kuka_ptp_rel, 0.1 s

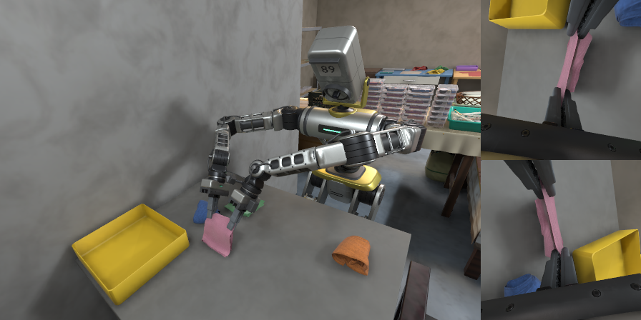R joints 81 57 -87 101 67 -51 -47, 567 -225 92, 58 24 -78, 79 6 61, 3. L joints 102 -9 -117 71 70 -54 5, 560 -127 91, 61 -15 -78, -79 -6 -61, 3. Torso joints 331. Base. Camera 943 330 637, -63 -63 -45, -68 73 -8

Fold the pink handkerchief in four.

R: PTP_REL {A1 -0.41, A2 0.37, A3 -0.15, A4 0.72, A5 -0.37, A6 0.01, A7 0.48}
R: GRIP(3.4)
L: PTP_REL {A1 -0.28, A2 0.08, A3 0.00, A4 0.58, A5 -0.09, A6 -0.13, A7 0.37}
L: GRIP(4.2)
